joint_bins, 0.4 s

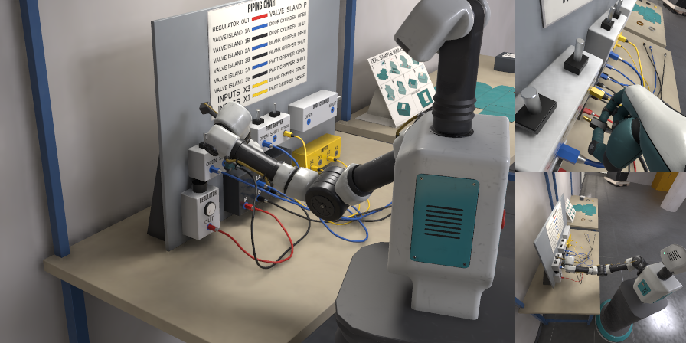R joints 43 22 66 -20 -98 97, 552 -525 206, 31 -5 -95, -32 -94 -5, 2, tips 19 34 106, 18 58 107, 7 46 62, -10 44 55, -22 42 50. Torso joints 415. Base. Camera -35 1102 963, 28 -87 -40, -95 -30 -1

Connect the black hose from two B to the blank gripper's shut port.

132 128 120 128 139 126 0 128 128 128 128 128 128 128 128 128 128 128 128 128 128 128 128 128 128 128
